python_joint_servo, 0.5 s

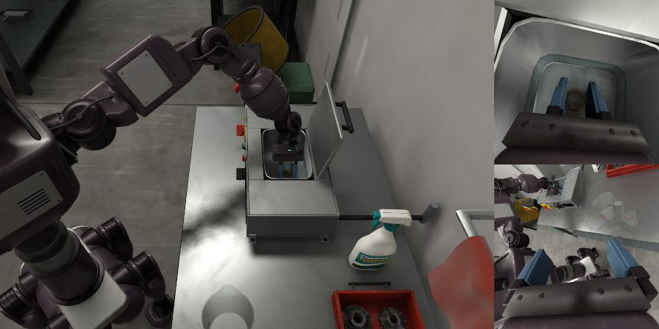R joints 73 49 -14 113 -69 85 22, 494 -85 484, 0 81 -59, 86 -29 -41, 94. L joints 74 105 -126 82 12 49 -125, 414 669 67, 49 -48 -72, -70 -71 0, 30. Torso joints 250. Camera 790 53 962, -43 48 -77, 72 69 3
right.servo_j([1.275, 0.847, -0.252, 1.970, -1.205, 1.486, 0.387])
right.gripper.move(0.094)
left.servo_j([1.297, 1.835, -2.195, 1.425, 0.204, 0.851, -2.177])
left.gripper.move(0.030)
torso.move(0.250)

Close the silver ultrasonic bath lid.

left.servo_j([1.299, 1.839, -2.194, 1.428, 0.198, 0.851, -2.172])
left.gripper.move(0.040)
